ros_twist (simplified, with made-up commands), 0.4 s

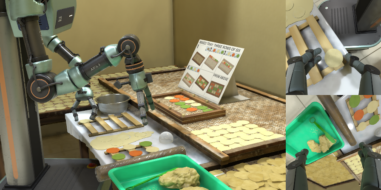R 452 -259 229, 20 0 -98, 0 100 0, 126, tips 0 -75 146, 12 74 147, -12 74 147. L 90 257 39, 5 -50 -87, -99 8 -11, 61, tips 0 40 145, 12 -38 147, -12 -39 147. Base. Camera 599 -1537 653, -12 96 -27, 99 11 -5

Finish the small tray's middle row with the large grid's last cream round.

right_twist: {linear: {x: 0.000, y: 0.000, z: 0.000}, angular: {x: 0.00, y: 0.00, z: 0.00}}
right_gripper: {position: 0.126}
right_thumb: {thumb_x: 0.000, thumb_y: 0.000, thumb_z: 0.000}
right_index: {index_x: 0.000, index_y: 0.000, index_z: 0.000}
right_middle: {middle_x: 0.000, middle_y: 0.000, middle_z: 0.000}
left_twist: {linear: {x: 0.001, y: 0.000, z: -0.018}, angular: {x: 0.00, y: 0.00, z: 0.00}}
left_gripper: {position: 0.049}
left_thumb: {thumb_x: 0.000, thumb_y: -0.009, thumb_z: 0.000}
left_index: {index_x: 0.000, index_y: 0.007, index_z: 0.000}
left_middle: {middle_x: 0.000, middle_y: 0.008, middle_z: 0.000}
cmd_vel: {linear: {x: 0.000, y: 0.000}, angular: {z: 0.000}}
